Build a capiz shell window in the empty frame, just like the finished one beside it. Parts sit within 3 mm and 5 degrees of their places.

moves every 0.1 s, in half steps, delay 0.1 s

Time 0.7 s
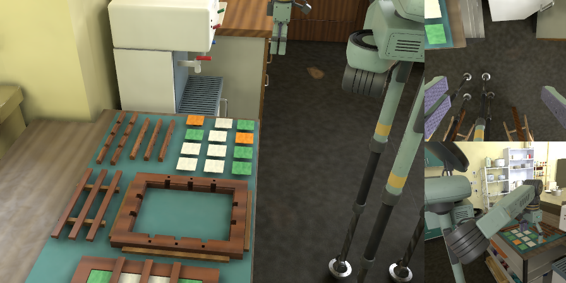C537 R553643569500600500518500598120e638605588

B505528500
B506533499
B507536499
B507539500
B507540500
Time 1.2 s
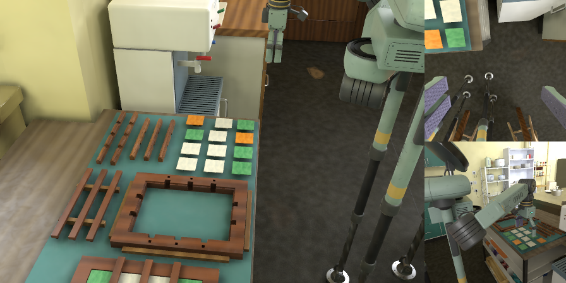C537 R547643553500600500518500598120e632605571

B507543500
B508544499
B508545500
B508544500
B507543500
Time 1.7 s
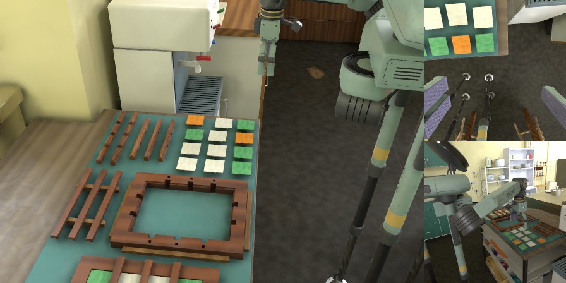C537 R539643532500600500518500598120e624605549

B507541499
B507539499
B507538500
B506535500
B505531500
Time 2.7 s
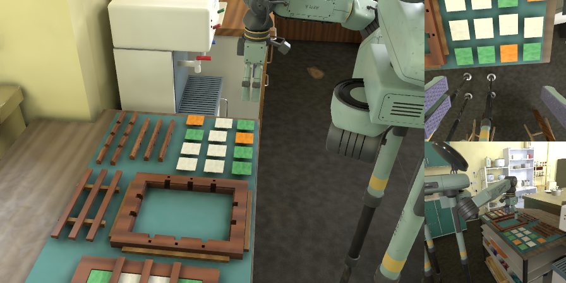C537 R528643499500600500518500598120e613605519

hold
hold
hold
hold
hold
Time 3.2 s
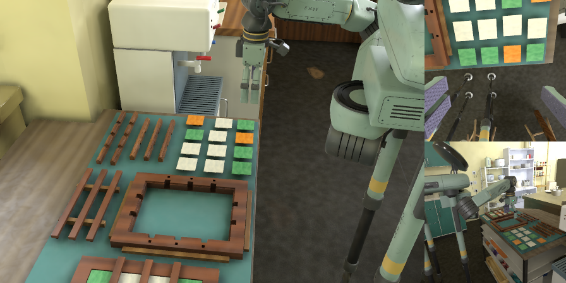C537 R527643498500600500518500598120e613605518

hold
R494504500500502500460
R486508502500506500460
R462516504500514500460
R438522505500524500460
R414528507500538500460e418500523
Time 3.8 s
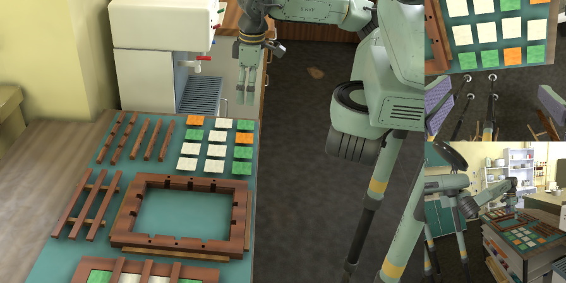C537 R524644499500600500523500597110e609604519

R398534509500548500460e402502523
R388540511502556502460e396494515
R388542511502558502460e396512515
R386546509502560502460e392524513
R386552511500558502460
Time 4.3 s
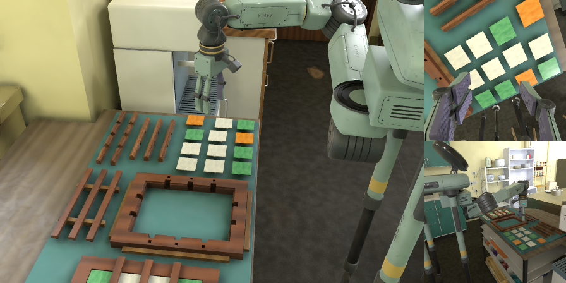C537 R494655501500600500566500575061e578605524

R386552511502558502465
R386552509502560502500
R384552509502560502500
R388550511502558502500
R386548511500558502500
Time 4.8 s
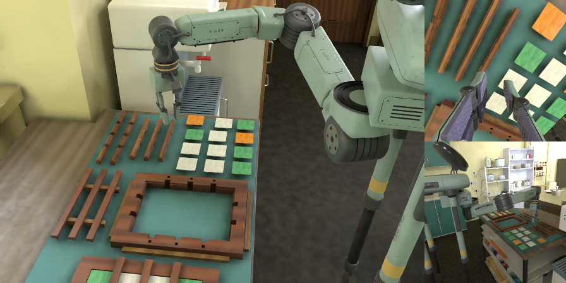C537 R468667504501600500593499536021e556608521

R388546511502554502500
R392542509502544504500
R402538507502532504500
R426532507502520502500
R448526506502510502500
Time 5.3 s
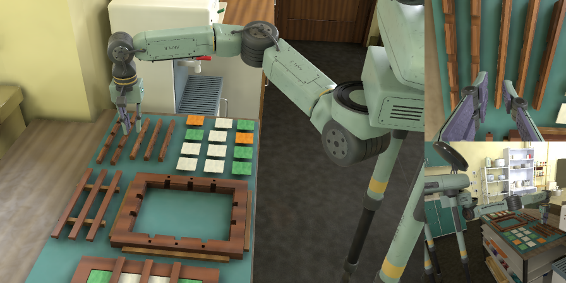C537 R439679506501600500600499494021e529617511

R474518504
R492512502
hold
hold
hold
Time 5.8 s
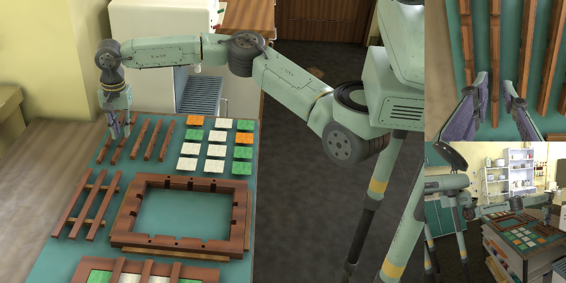C537 R432683507500600500599500489021e523621507

hold
R498506498
R498514494498502500500
R498520494
R500522498500500500500
R500520500
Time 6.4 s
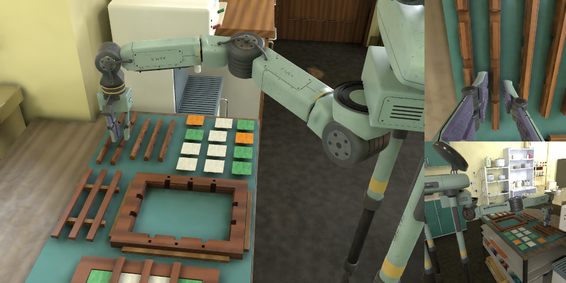C537 R432686506500600499599500488021e522622507

R500518500
R500512500
R500508500
hold
hold
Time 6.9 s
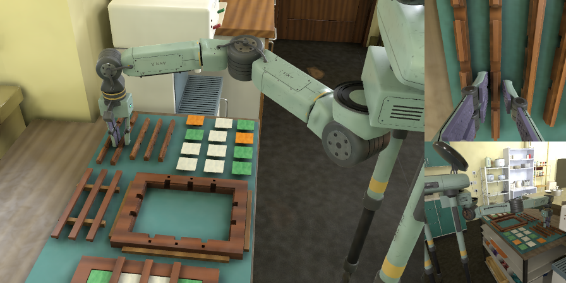C537 R432690506500600500599500489021e522624508

R500500500500500500479
hold
hold
hold
hold
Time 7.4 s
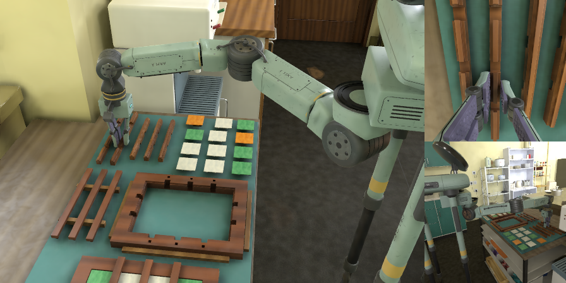C537 R432690506500600500599500489014e522624508

hold
hold
hold
R500492500
R500484500
R500474500
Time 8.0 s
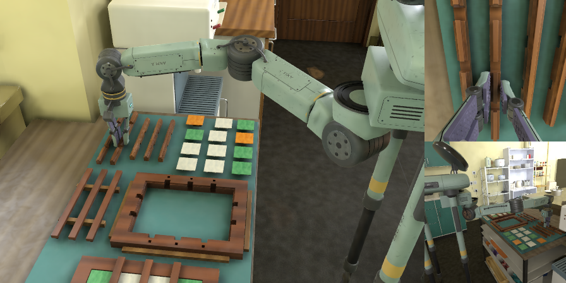C537 R432689506500600500599500489013e522624508

R500468500
R504466494500504500500
R510470484500510500500
R524480466500522500500
R536490448500534500500
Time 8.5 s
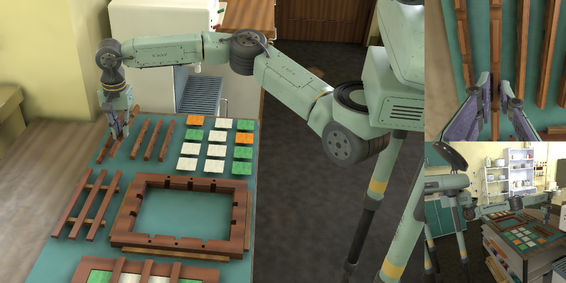C537 R434681504500600500599500483013e524620508

R549494430500550500500
R555498420500560500500
R559500415500568498500e534460508
R561500415498570498500e528472508
R559500417498568500500e522488510
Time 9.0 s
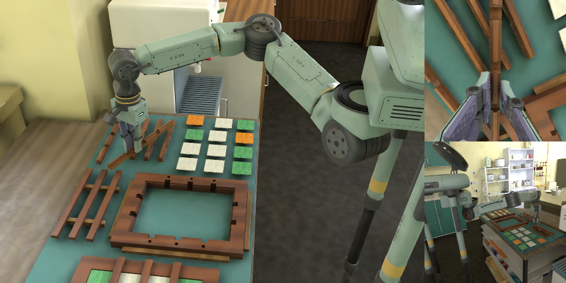C537 R447680484500600501578501437013e532611511

R557500416498570500500e516502510
R557500416498570498500e508504506
R557500414498570498500e504510506
R559500415500568500500e500508504
R557500416500562500500
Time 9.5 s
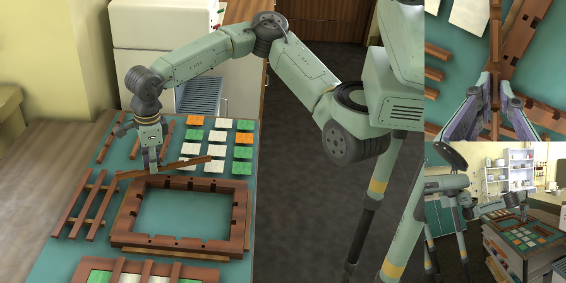C537 R465680460499600501519501402013e536610514

R553502420498550500500e490500494
R549506426498538498500e482518496
R536510446498522498500e484516496
R526510464500512500500e490506496
R512506482e494502496
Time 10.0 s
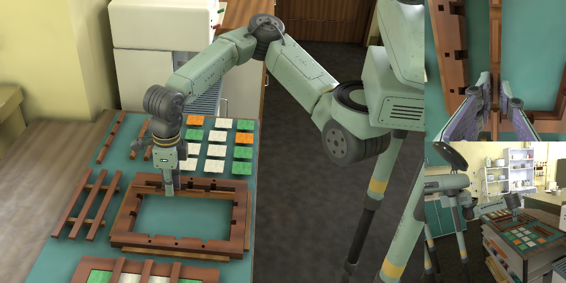C537 R476682443500600500489500401013e534611512

R504504492e496502498
R500504500498500498500e498504500
hold
R498500502500500500500
hold
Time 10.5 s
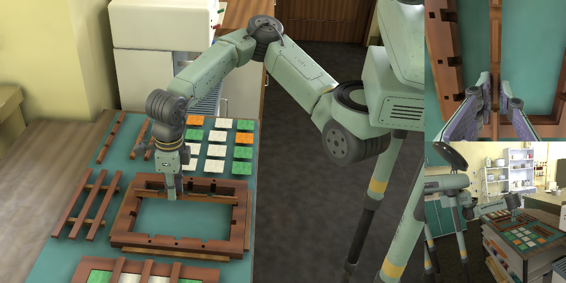C537 R476683442500600500489500401013e533612512

R500500500
R502504500
R504506502
R504506502
R502508502
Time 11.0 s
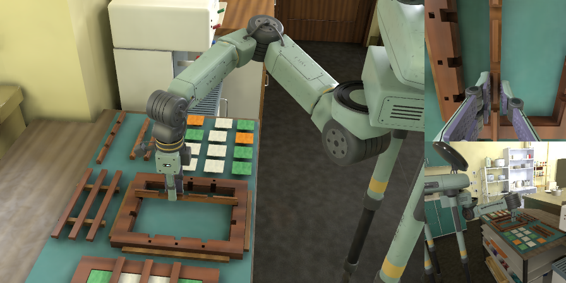C537 R477684443500600500489500401013e533612513

R500510500
R500510500
R500510500
R500512500
R500512500
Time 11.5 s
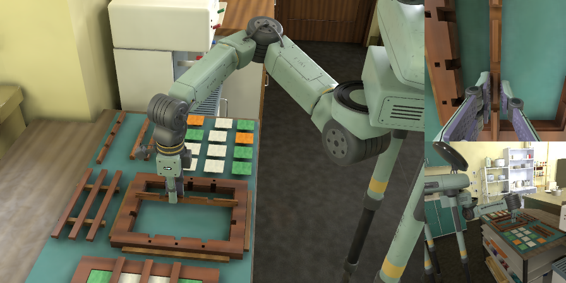C537 R477687443500600500489500401013e533613513

R500510500
R500510500
R500510500
R500508500
hold
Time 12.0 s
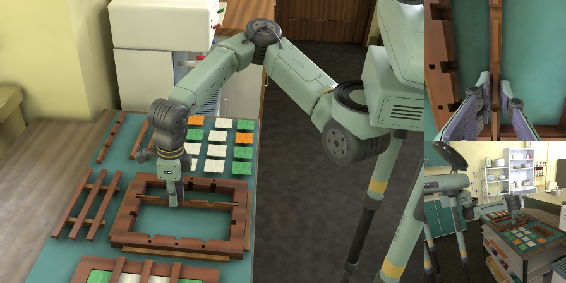C537 R477689443500600500489500401013e532614513

hold
R500500500
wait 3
R500500500500500500510
R500500500500500500508
hold
hold
R500498500
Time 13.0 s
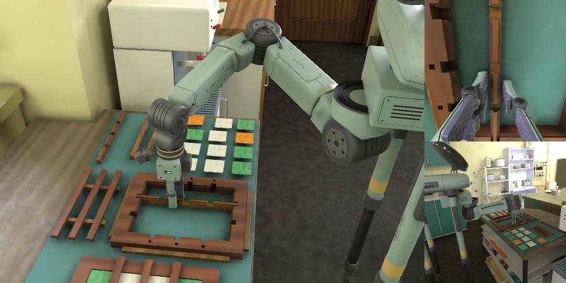C537 R477689443500600500489500401022e533614513

R500492500
R500486500
R498478502
R494474506500498500500
R486474516500492500500
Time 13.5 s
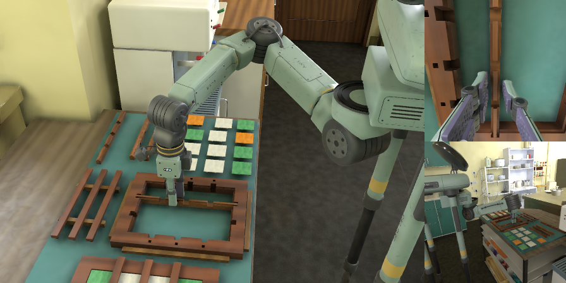C537 R476685443500600500489500401022e533613513

R474482530500480500500
R458490550500466500500
R443496568500454500500
R435500579500444500500
R431500581500436500500
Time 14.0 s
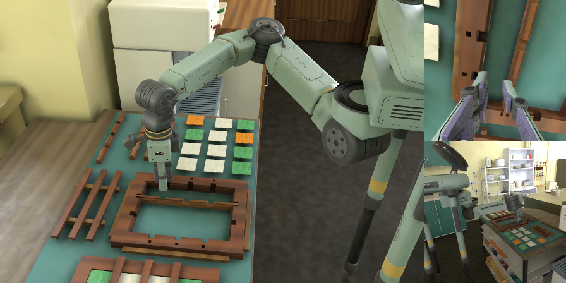C537 R466682455500600500518500402022e534616515

R431500581500432500500
R431500581502432502500
R429502583502432502500
R429500583502432502500
R429500583500432500500
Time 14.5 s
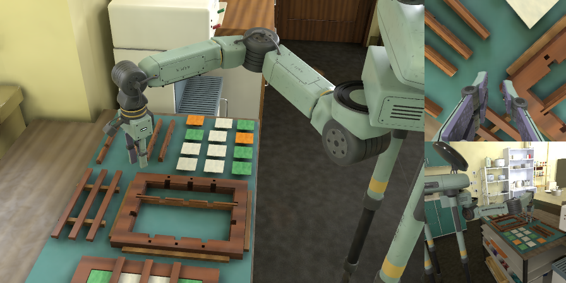C537 R448682477500600500571500429022e530623513

R429500581500432500500
R427502583502436502500
R431502579502444502500
R435502573502456502500
R443502564502470502500
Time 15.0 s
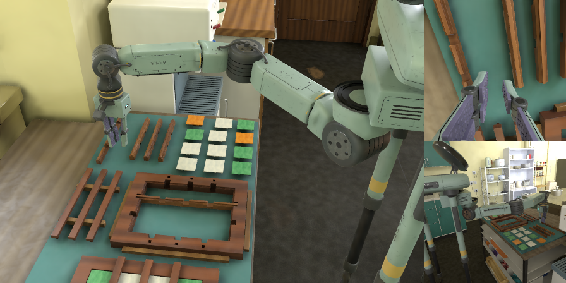C537 R431682497501600499596499474022e521626507

R462504544502484502500
R476506526502492502500
R486506512
hold
hold
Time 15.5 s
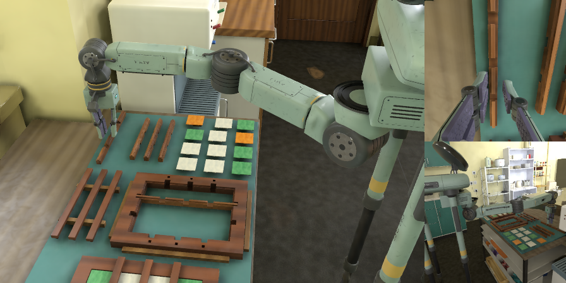C537 R422683508500600499599500489022e512628497

hold
R498506500
R498514498
R498520498
R500520500
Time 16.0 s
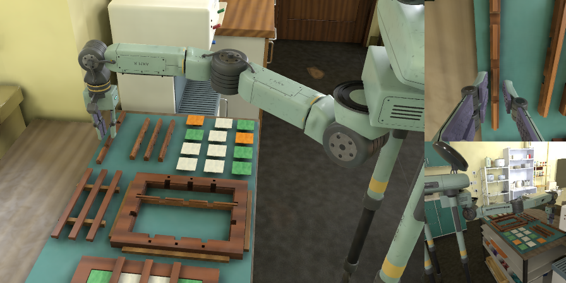C537 R422685507500600500599500489022e511630497

R500520500
R500518500
R500514500
R500508500
hold
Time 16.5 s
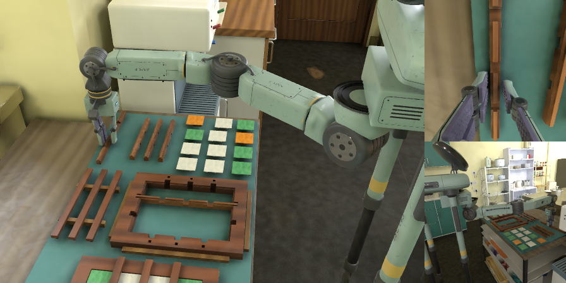C537 R422690508500600500599500489022e512632498

hold
R500500500500500500479
hold
hold
hold
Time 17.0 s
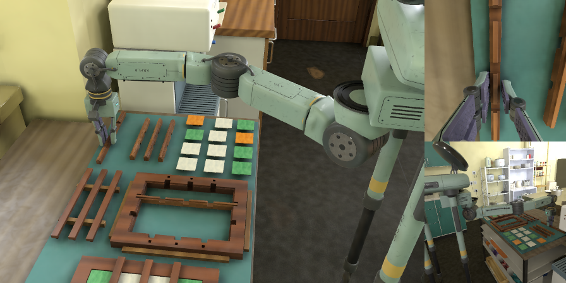C537 R422690508500600500599500489015e512632498

hold
hold
hold
hold
R500492500
R500482500
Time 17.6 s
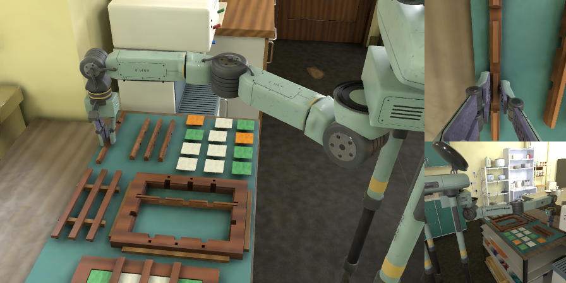C537 R422690508500600500599500489013e512631498

R500472500
R500464500
R502462498500502500500
R506462492500504500500
R516472476500512500500
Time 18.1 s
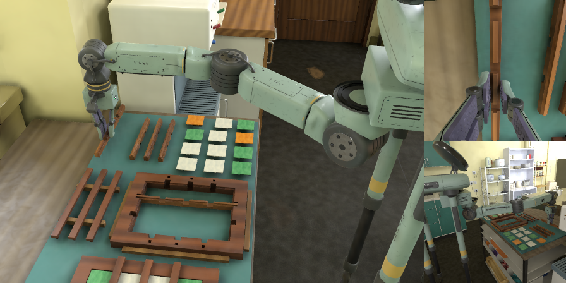C537 R422683507500600500599500488013e512628497

R528482458500520500500
R543492436500534500500
R553498418500546500500
R559500411498552498500
R563500409498556498500
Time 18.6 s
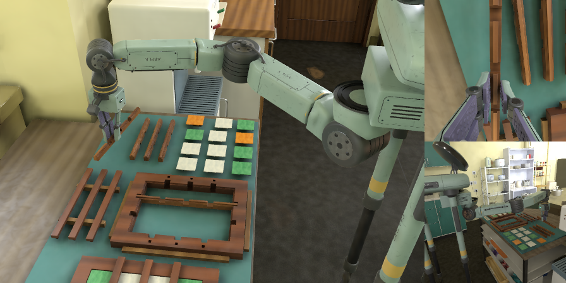C537 R432678492499600501592501460013e522623507

R565500405498562498500
R563500405498562500500
R561500407498560500500
R563500407498560498500
R563500407498560498500
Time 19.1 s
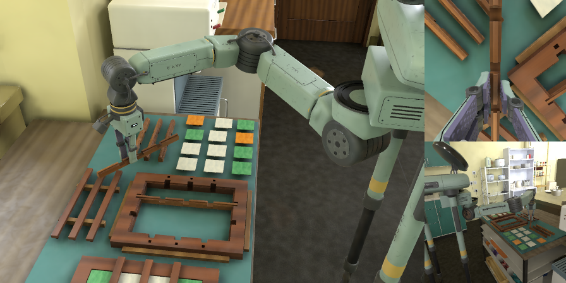C537 R447678470499600501562501422013e528619511

R561500407498560498500
R561500409500560500500
R561500409500556500500
R561500407498550500500
R557502412498542498500e482484480
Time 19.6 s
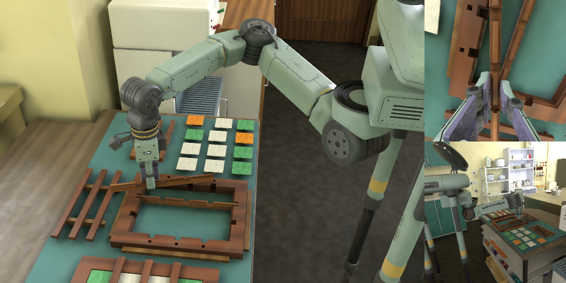C537 R464678445499600501513501401013e528612509

R549508424498530498500e480490480
R536512444498516500500e482496482
R522514464498508500500e486502488
R510514484
R502514494
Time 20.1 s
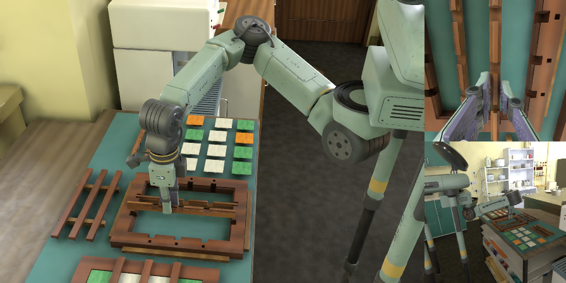C537 R475681428500600500489500401013e524610504

R500510498
R500504500
hold
hold
R500502500
R500504500
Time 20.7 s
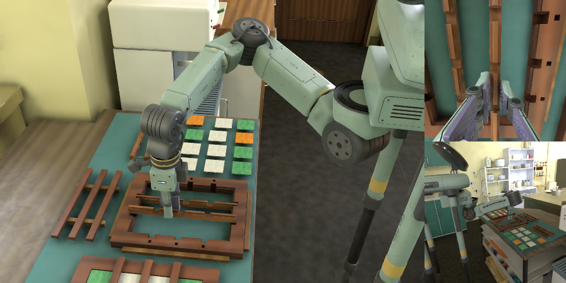C537 R475683427500600500489500401013e523611504

R500506500
R500508500
R500508500
R500510500
R500510500
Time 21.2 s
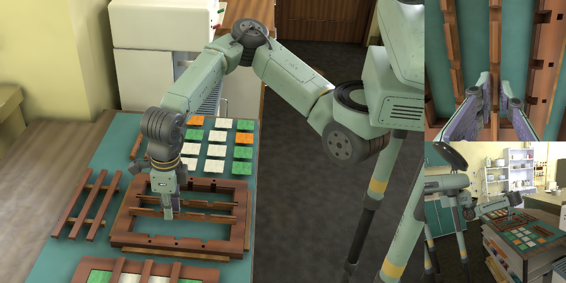C537 R475685427500600500489500401013e523612504

R500510500
R500510500
R500512500
R500512500
R500510500
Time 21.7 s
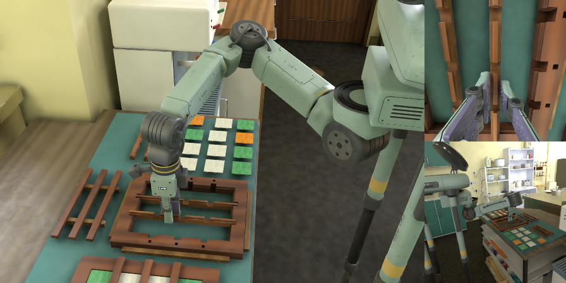C537 R475688427500600500489500401013e522613504

R500508500
hold
hold
R500500500
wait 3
R500500500500500500510
R500500500500500500508
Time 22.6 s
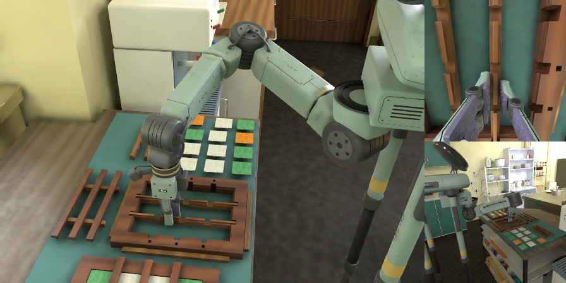C537 R475689427500600500489500401014e522613504

hold
hold
R500498500
R500492500
R500484500
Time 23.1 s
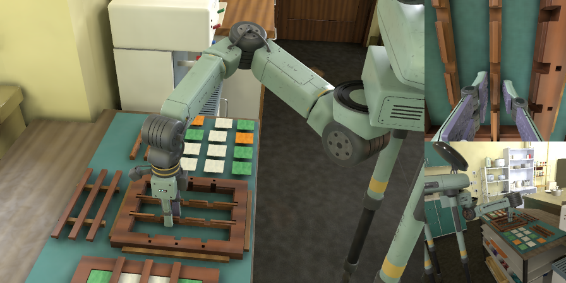C537 R475688427500600500489500401022e522613504

R500478500
R500474506500498500500
R498476514500492500500
R494480530500482500500
R492490550500468500500
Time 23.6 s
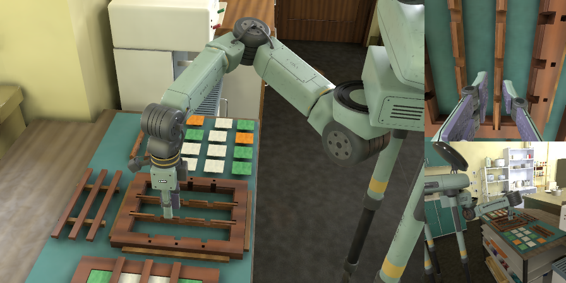C537 R475682431500600500495500400022e525611506

R487496568500456500500
R485500580500444500500
R485500586502436500500
R487500588502432500500
R485500586500432500500
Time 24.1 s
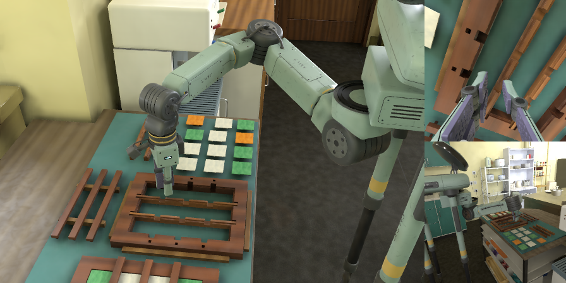C537 R471682451500600500545500411022e536616515

R485500586500432500500
R485500586502432500500
R485500584502432500500
R485500586502432500500
R485500586500436500500
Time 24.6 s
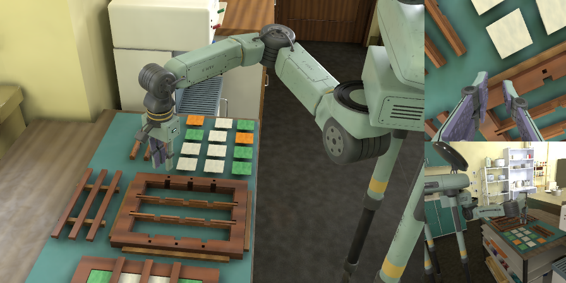C537 R468682472500600500586500448022e543621521

R485502582500444500500
R485502580502454500500
R489504568502468500500
R494506550502482500500
R496506528
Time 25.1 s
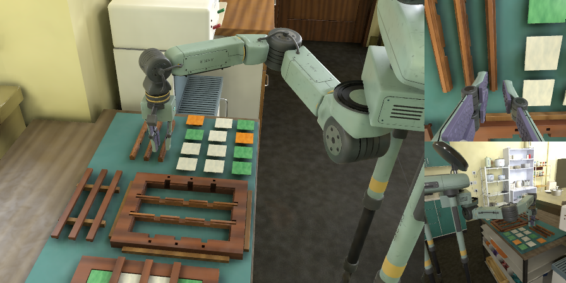C537 R465682492500600500599500487022e549625524

R496504512500498500500
R498504504
hold
hold
hold
R502506500
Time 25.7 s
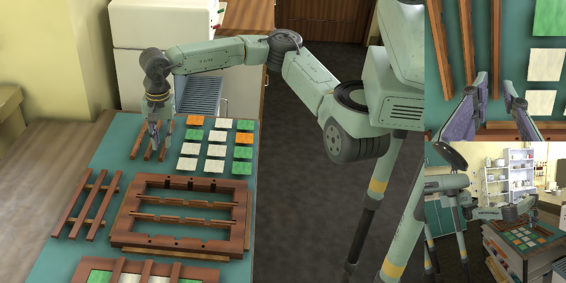C537 R464683495500600500599500489022e549626524

R502512502
R502520502
R500522500
R500520500
R500516500
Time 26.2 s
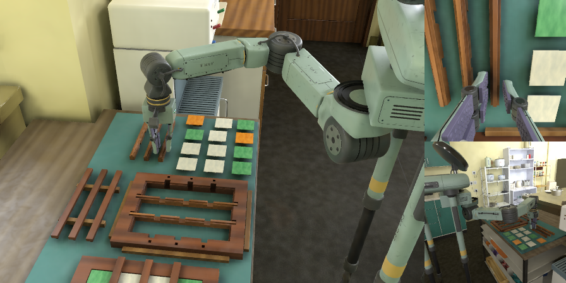C537 R464688495500600500599500489022e550628525

R500512500
R500508500
R500504500
hold
hold
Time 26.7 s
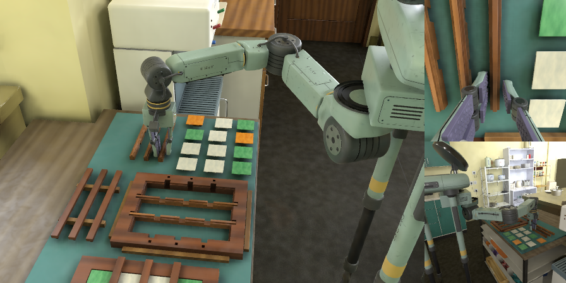C537 R464690495500600500599500489022e550629525

R500500500500500500479
hold
hold
hold
hold
hold
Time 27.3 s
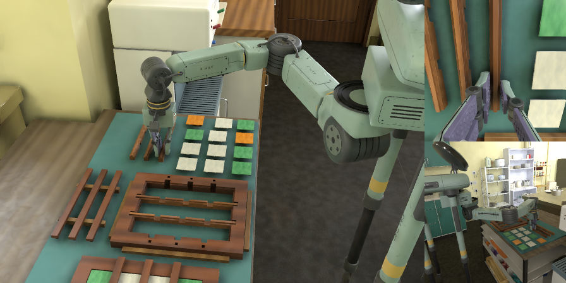C537 R464690495500600500599500489014e550629525

hold
hold
R500492500
R500482500
R500470500
R500464500
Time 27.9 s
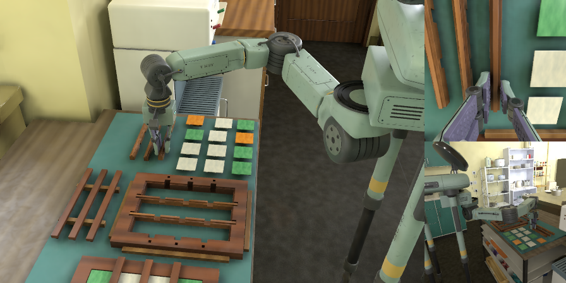C537 R464686495500600500599500489013e550627524

R500462496
R500464490
R502474468
R502484444
R501492420e470500488
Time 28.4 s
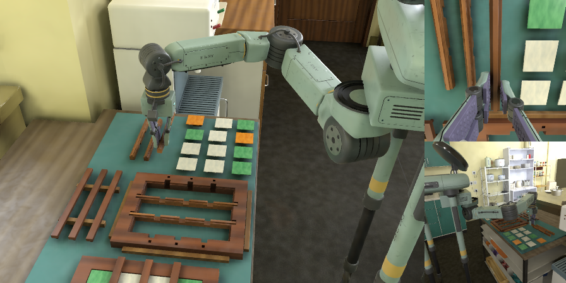C537 R465679489500600500599500489013e548623523

R503498402e462498484
R503502390e454494478
R505500388e452488474
R505500388e448490470
R503500388e442492463
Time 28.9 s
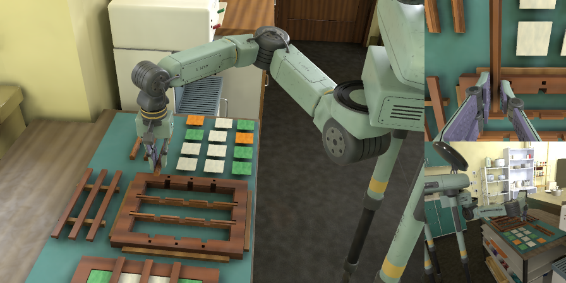C537 R466678461500600500599500489013e536621517

R503500388500500500500e440494459
R503500388e438498455
R505502392e440496451
R505504394
R503506410
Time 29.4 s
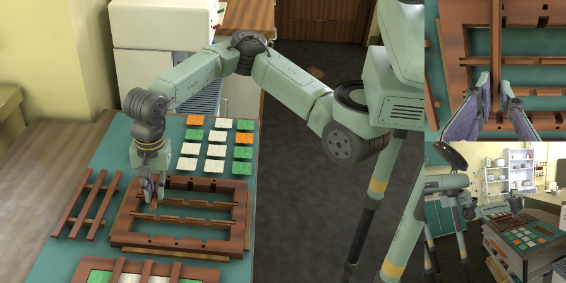C537 R467679431500600501599500489013e520619504

R501510428
R500514458
R502516480
R500514494
R500510500
